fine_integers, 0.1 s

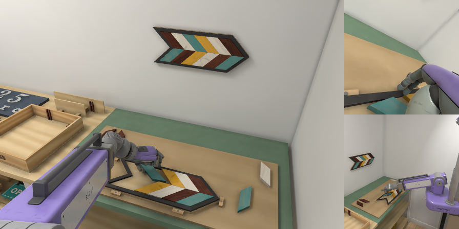R 629 -145 49, 9 -18 -98, 46 -86 20, 51, tips 15 14 122, 23 80 123, 7 79 123, -8 29 69, -17 31 61. Base. Camera -146 -232 775, 85 1 -53, 2 -100 2
62862,-14531,4924,28549,7125,697,5094,1527,1397,12188,2345,8043,12297,676,7940,12275,-800,2915,6929,-1744,3057,6095,0,0,0

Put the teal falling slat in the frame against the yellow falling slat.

62626,-16026,4971,28354,6966,777,5061,1514,1438,12196,2359,8012,12328,672,8058,12247,-800,3015,7229,-1744,3157,6595,12,20,1
